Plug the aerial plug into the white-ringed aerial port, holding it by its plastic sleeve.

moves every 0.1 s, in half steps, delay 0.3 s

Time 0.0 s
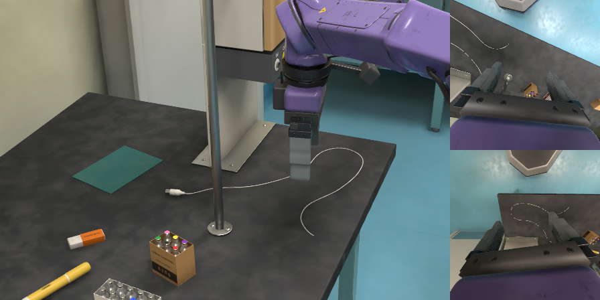C530 R562634551500600500478500403094e615585616 L521648487500600500478500403094e563580415

hold
R504500504 L498502504500500502500
R507500509 L495508512502500504500
R518500520 L486518527501500510500
R532500531 L476528544503500516482
R546500546 L464542567504500522500
R559500561e558556553 L455552587507498531483
R566500570e555576559 L445562602509498537500e465502581
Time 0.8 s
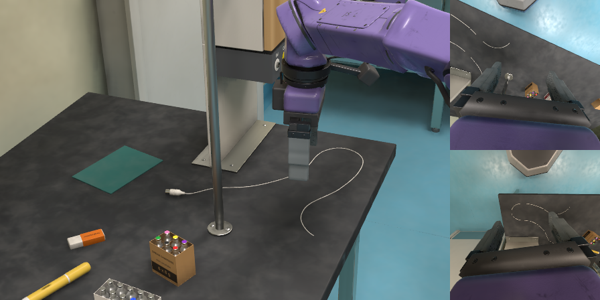C530 R563634551500600500478500403094e616586617 L521649488499600500478500403094e562580416

R568500572e554586557 L441566609511498541483e466506592
R559500563e548578546 L437570611511500541500
R550500552e541566534 L431568609511500541490
R537500539e530548523 L423568602511500541500
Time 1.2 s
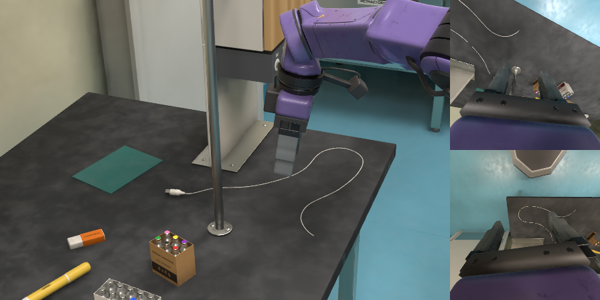C530 R572634560500600499478499403094e624593624 L514657500484599503479499402059e558579426

R526500528e521532514 L416568597510500543500
R515500517 L406568589510500543500
L399568580510500543500
R504500502 L394562565511500541500e488554599
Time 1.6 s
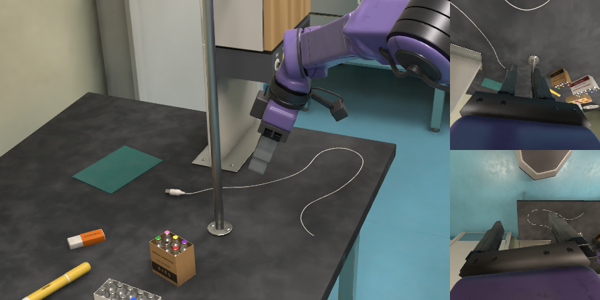C530 R580634570499600499478499403094e632605631 L503668518462592507480499402032e553582444

L395556554511500539500e487562585
L404546540509500535500e486560567
L419536531508500529500
L438526521506500523500
